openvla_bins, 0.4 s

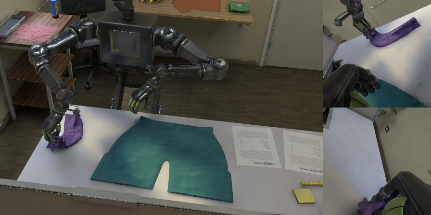R -510 156 1816, -3 80 60, -64 45 -62, 0, tips 13 39 124, 22 52 126, 3 53 126, -13 47 122, -28 49 109. L -112 1 1905, -4 80 59, 91 -22 36, 49, tips 15 -15 124, 21 -79 125, 4 -79 125, -12 -79 122, -27 -81 110. Base. Camera 2027, 4 -80 -60

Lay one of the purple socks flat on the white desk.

138 110 130 125 108 115 0 128 128 128 128 128 128 128 128 128 128 128 128 128 128 128 128 128 128 128 128 128 131 128 128 128 128 128 128 128 128 128 128 128 128 128 128 128 128 128 128
